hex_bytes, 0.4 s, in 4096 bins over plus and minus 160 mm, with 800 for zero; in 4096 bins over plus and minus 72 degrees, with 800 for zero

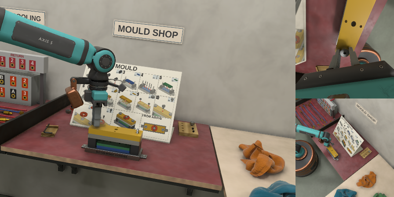R -150 336 916, 0 100 0, 36 0 -93, 27. Base. Camera 444, 3 24 97, 99 -11 0

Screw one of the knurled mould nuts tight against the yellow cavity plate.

8008008007FE7FEBDCFF2800800800
